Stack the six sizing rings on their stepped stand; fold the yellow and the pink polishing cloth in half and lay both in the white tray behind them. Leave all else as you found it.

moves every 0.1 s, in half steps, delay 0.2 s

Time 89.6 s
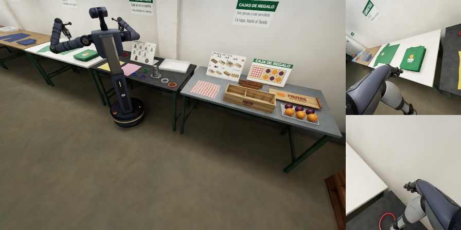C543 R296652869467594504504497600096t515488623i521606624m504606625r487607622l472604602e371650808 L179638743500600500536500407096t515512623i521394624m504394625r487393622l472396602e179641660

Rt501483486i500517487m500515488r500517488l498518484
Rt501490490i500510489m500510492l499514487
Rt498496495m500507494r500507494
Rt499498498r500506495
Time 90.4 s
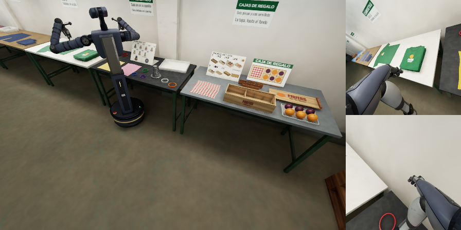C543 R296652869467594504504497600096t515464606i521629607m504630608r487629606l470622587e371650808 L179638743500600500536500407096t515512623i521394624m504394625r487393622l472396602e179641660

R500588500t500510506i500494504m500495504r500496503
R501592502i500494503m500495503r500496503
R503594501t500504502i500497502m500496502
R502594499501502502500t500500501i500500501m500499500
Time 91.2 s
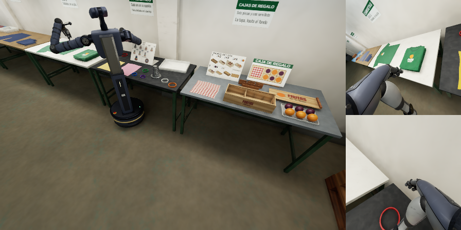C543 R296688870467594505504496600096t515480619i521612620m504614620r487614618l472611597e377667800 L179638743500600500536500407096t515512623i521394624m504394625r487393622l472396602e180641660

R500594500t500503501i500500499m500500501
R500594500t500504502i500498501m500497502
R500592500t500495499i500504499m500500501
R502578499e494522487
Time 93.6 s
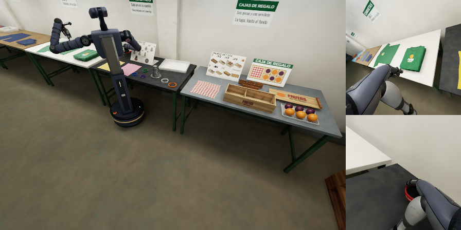C543 R298736869467594508504493600096t515481619i521613620m506616619r487613618l472611597e374683789 L179638742500600501536501407096t515512623i521394624m504394625r487393622l472396602e180641660

R502514499m496496503
R500488500m496496503l499500500
R501458502m496495503
R499436503m501500500e516474518
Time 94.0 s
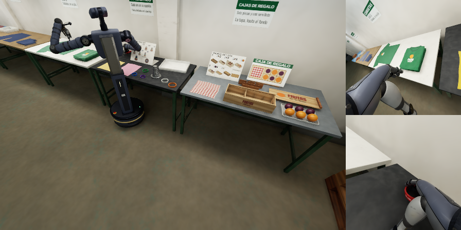C543 R298736869467594508504493600096t515480619i521613620m505616620r487613618l472610598e374683789 L179638742500600500536500407096t515512623i521394624m504394625r487393622l472396602e179641660

R501446497
R501466497m502502499
R500484500m501501499
hold
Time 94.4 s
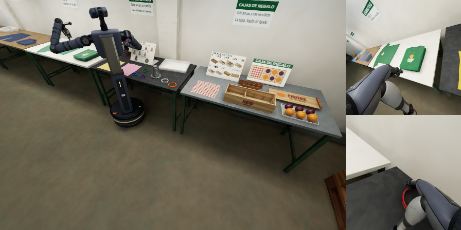C543 R298727869467594505504496600096t515481619i521613620m503612622r487613618l472611598e377680792 L179638743500600500536500407096t515512623i521394624m504394625r487393622l472396602e179641660

hold
hold
hold
R506496501500512500500
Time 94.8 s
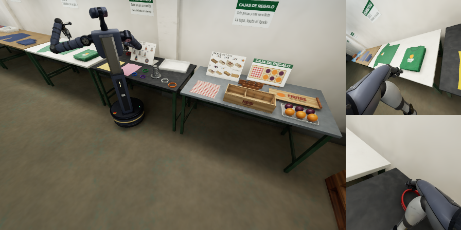C543 R298725869467594505504496600096t515481619i521613620m504613621r487613618l472611598e377679792 L179638743500600500536500407096t515512623i521394624m504394625r487393622l472396602e179641660

R511494507500524500500
R515492509500530500500
R515490509500534500500
R515488509500536500500
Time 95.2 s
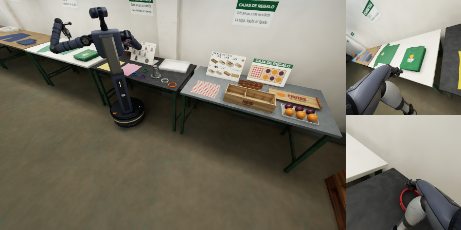C543 R299724870468594508513496599096t515481619i521613620m504613621r487613618l472611598e376680792 L179638743500600500536500407096t515512623i521394624m504394625r487393622l472396602e179641660

R515490509500538500500
R516490511500538500500
R516492511500536500500
R519492512500536500500
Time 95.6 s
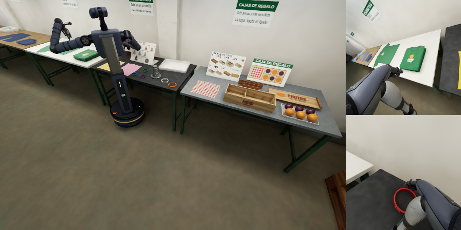C543 R303722873470594516538496592096t515481619i521613620m504613621r487613618l472611598e372681792 L179638743500600500536500407096t515512623i521394624m504394625r487393622l472396602e179641660

R519494512500538500500e472494508
R520500513500538500500
R524506516502534499500
R524518516500526500500
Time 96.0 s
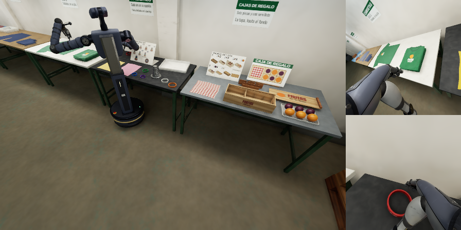C543 R307721875475594523562497579096t515481619i521613620m504613621r487613618l472611598e366681792 L179638743500600500536500407096t515512623i521394624m504394625r487393622l472396602e179641660

R524524516499516498500
R516518511499508498500
R508508505500504500500
R501502502
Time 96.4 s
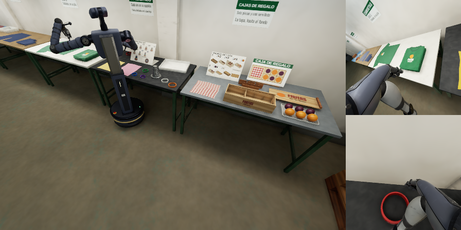C543 R312724879481594527576497565096t515481619i521613620m504613621r487613618l472611598e361681793 L179638743500600500536500407096t515512623i521394624m504394625r487393622l472396602e179641660

hold
hold
hold
R501522502
R499544503
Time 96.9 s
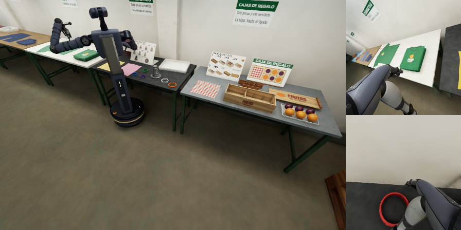C543 R313725879481594528577497564096t515481619i521613620m504613621r487613618l472611598e360681793 L179638743500600500536500407096t515512623i521394624m504394625r487393622l472396602e179641660

R498554501
R497550499
R500542500
R500532500
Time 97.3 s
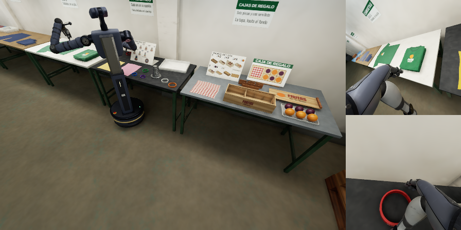C543 R313732880481594528577497564096t515481619i521613620m504613621r487613618l472611598e358682792 L179638743500600500536500407096t515512623i521394624m504394625r487393622l472396602e179641660

R500516500
hold
hold
hold
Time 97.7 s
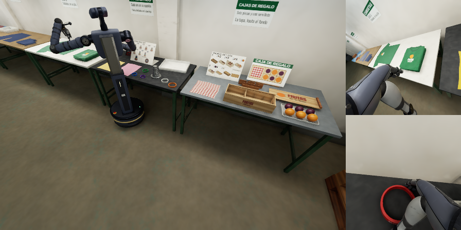C543 R312738880482594528577496564096t515481619i521613620m504613621r488614617l472611598e356683791 L179638742500600500536500407096t515512623i521394624m504394625r487393622l472396602e179641660

R502496499
R502490499t500505502i500496502m500496502r499496503l500496503
R501488502t500512505i500489505m500488504r500488504l501490507
Rt500512505i500489505r500488503
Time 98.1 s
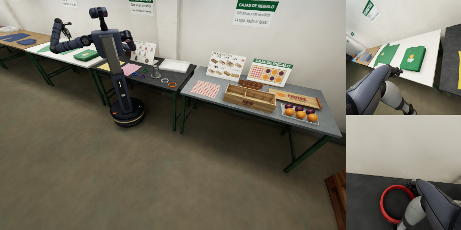C543 R312738880482594528577496564096t515481619i521613620m504613621r488614618l472611598e356683791 L179638743500600500536500407096t515512623i521394624m504394625r487393622l472396602e179641660

Ri500490503m500490502r500489502l501492505
Rt500496498i500503499m500498501r500496501l500497502
Rt501501500i500501500m500499501
Rt501509501i500499500m500498500
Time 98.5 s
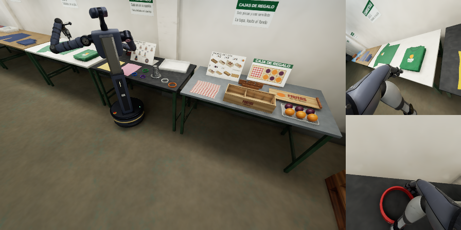C543 R313737880481594528577497564096t515488623i521604624m504602625r487600622l472600605e357683791 L179638743500600500536500407096t515512623i521394624m504394625r487393622l472396602e179641660

Rt501513503i500494502m500496500
Rt500510502m500495500
Rt500511503i500489503m500488500r500497500l500499500
Rt499514504i500488503r500492500l500496502
Rt499515504r500494500
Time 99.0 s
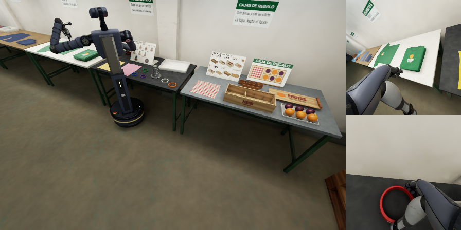C543 R313737880481594528577496564096t515491623i521605624m504602625r488600622l472599605e357683791 L179638743500600500536500407096t515512623i521394624m504394625r487393622l472396602e179641660

Rt499514503i499493502m500493500
R500498500t500517503i499493502
R501474497500498500500i499492502m501492500e518494505
R503442493502496499500t500516503e531490509
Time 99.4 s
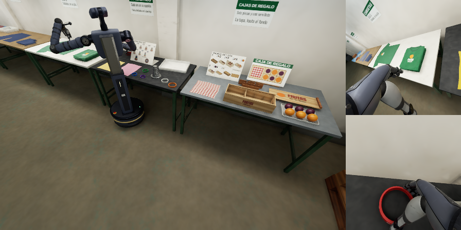C543 R313736880481594528577497564096t515489623i521603625m504599625r488594622l472595607e357683791 L179638743500600500536500407096t515512623i521394624m504394625r487393622l472396602e179641660

R509416485502490499500
R515406474500486500500t499514503
R519402469498484501500
R519402469498484501500t500513503i499493502
